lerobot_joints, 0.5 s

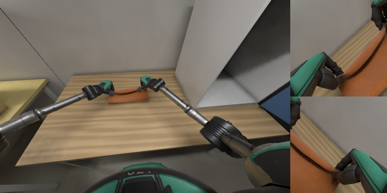R joints 38 18 -43 76 15 -38 24, 641 -47 872, 33 13 -93, 88 31 36, 2, tips 15 36 125, 18 54 126, 4 54 125, -12 48 122, -28 49 109. L joints 57 46 -77 85 18 -28 59, 623 177 868, 33 -9 -94, -91 23 -35, 2, tips 15 -33 125, 21 -50 125, 5 -50 127, -13 -47 122, -27 -49 109. Torso joints 320. Base. Head -6 46. Camera 104 -8 1374, 65 -7 -75, -10 -100 1
{"right_j1.pos": 38.2, "right_j2.pos": 17.5, "right_j3.pos": -43.1, "right_j4.pos": 76.2, "right_j5.pos": 15.5, "right_j6.pos": -38.0, "right_j7.pos": 24.0, "right_grip.pos": 2, "right_thumb_x.pos": 15.4, "right_thumb_y.pos": 36.5, "right_thumb_z.pos": 125.2, "right_index_x.pos": 18.2, "right_index_y.pos": 53.9, "right_index_z.pos": 126.3, "right_middle_x.pos": 3.5, "right_middle_y.pos": 53.7, "right_middle_z.pos": 125.0, "right_ring_x.pos": -12.3, "right_ring_y.pos": 47.7, "right_ring_z.pos": 121.9, "right_little_x.pos": -27.9, "right_little_y.pos": 48.6, "right_little_z.pos": 109.5, "left_j1.pos": 56.9, "left_j2.pos": 46.4, "left_j3.pos": -77.3, "left_j4.pos": 85.4, "left_j5.pos": 17.9, "left_j6.pos": -28.0, "left_j7.pos": 59.4, "left_grip.pos": 2, "left_thumb_x.pos": 14.9, "left_thumb_y.pos": -33.2, "left_thumb_z.pos": 125.1, "left_index_x.pos": 20.7, "left_index_y.pos": -49.7, "left_index_z.pos": 125.4, "left_middle_x.pos": 5.2, "left_middle_y.pos": -50.0, "left_middle_z.pos": 127.0, "left_ring_x.pos": -13.0, "left_ring_y.pos": -47.1, "left_ring_z.pos": 121.6, "left_little_x.pos": -27.2, "left_little_y.pos": -48.7, "left_little_z.pos": 109.3, "t1.pos": 320.4, "forward.pos": 0.0, "left.pos": 0.0, "turn_left.pos": 0.0, "pan.pos": -5.7, "tilt.pos": 45.7}

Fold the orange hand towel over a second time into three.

{"right_j1.pos": 40.8, "right_j2.pos": 12.9, "right_j3.pos": -43.7, "right_j4.pos": 62.8, "right_j5.pos": 14.4, "right_j6.pos": -27.4, "right_j7.pos": 22.5, "right_grip.pos": 0, "right_thumb_x.pos": 18.8, "right_thumb_y.pos": 69.4, "right_thumb_z.pos": 110.1, "right_index_x.pos": 19.2, "right_index_y.pos": 35.7, "right_index_z.pos": 118.7, "right_middle_x.pos": 4.7, "right_middle_y.pos": 46.6, "right_middle_z.pos": 121.6, "right_ring_x.pos": -12.2, "right_ring_y.pos": 47.3, "right_ring_z.pos": 121.7, "right_little_x.pos": -27.8, "right_little_y.pos": 49.4, "right_little_z.pos": 109.5, "left_j1.pos": 53.5, "left_j2.pos": 39.6, "left_j3.pos": -74.7, "left_j4.pos": 73.1, "left_j5.pos": 11.2, "left_j6.pos": -20.8, "left_j7.pos": 60.9, "left_grip.pos": 0, "left_thumb_x.pos": 18.7, "left_thumb_y.pos": -65.5, "left_thumb_z.pos": 111.3, "left_index_x.pos": 18.8, "left_index_y.pos": -31.6, "left_index_z.pos": 117.1, "left_middle_x.pos": 4.8, "left_middle_y.pos": -39.2, "left_middle_z.pos": 121.2, "left_ring_x.pos": -13.0, "left_ring_y.pos": -47.0, "left_ring_z.pos": 121.6, "left_little_x.pos": -27.1, "left_little_y.pos": -49.5, "left_little_z.pos": 109.3, "t1.pos": 320.4, "forward.pos": 0.0, "left.pos": 0.0, "turn_left.pos": 0.0, "pan.pos": -5.7, "tilt.pos": 45.7}
